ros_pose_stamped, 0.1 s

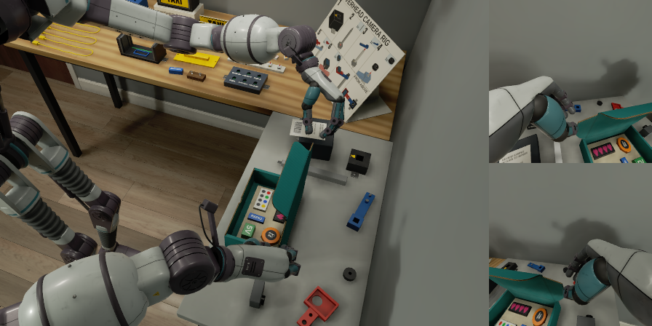R 792 -180 219, 7 61 -79, 100 -10 2, 21, tips 22 37 153, 30 78 154, 6 79 154. L 824 209 220, -4 -62 -79, -100 8 -1, 20, tips 21 -38 153, 30 -79 155, 5 -78 155. Base. Camera 833 -576 1008, -17 61 -78, 96 27 0
right_pose: {position: {x: 0.7916, y: -0.1797, z: 0.2189}, orientation: {x: -0.697, y: -0.638, z: -0.248, w: 0.213}}
right_gripper: {position: 0.0206}
right_thumb: {thumb_x: 0.0215, thumb_y: 0.0375, thumb_z: 0.1533}
right_index: {index_x: 0.0301, index_y: 0.0782, index_z: 0.1541}
right_middle: {middle_x: 0.0062, middle_y: 0.0787, middle_z: 0.1544}
left_pose: {position: {x: 0.8238, y: 0.2090, z: 0.2198}, orientation: {x: 0.639, y: -0.696, z: 0.226, w: 0.237}}
left_gripper: {position: 0.0200}
left_thumb: {thumb_x: 0.0214, thumb_y: -0.0380, thumb_z: 0.1532}
left_index: {index_x: 0.0303, index_y: -0.0786, index_z: 0.1550}
left_middle: {middle_x: 0.0053, middle_y: -0.0782, middle_z: 0.1547}
base: {forward: 0.0000, left: 0.0000, turn_left: 0.000}

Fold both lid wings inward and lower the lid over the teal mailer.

right_pose: {position: {x: 0.7927, y: -0.1773, z: 0.2173}, orientation: {x: -0.698, y: -0.638, z: -0.248, w: 0.213}}
right_gripper: {position: 0.0208}
right_thumb: {thumb_x: 0.0216, thumb_y: 0.0373, thumb_z: 0.1533}
right_middle: {middle_x: 0.0061, middle_y: 0.0793, middle_z: 0.1544}
left_pose: {position: {x: 0.8239, y: 0.2070, z: 0.2187}, orientation: {x: 0.638, y: -0.697, z: 0.226, w: 0.236}}
left_gripper: {position: 0.0202}
left_thumb: {thumb_x: 0.0213, thumb_y: -0.0381, thumb_z: 0.1532}
left_index: {index_x: 0.0303, index_y: -0.0785, index_z: 0.1550}
left_middle: {middle_x: 0.0054, middle_y: -0.0783, middle_z: 0.1547}
base: {forward: 0.0001, left: 0.0000, turn_left: 0.000}
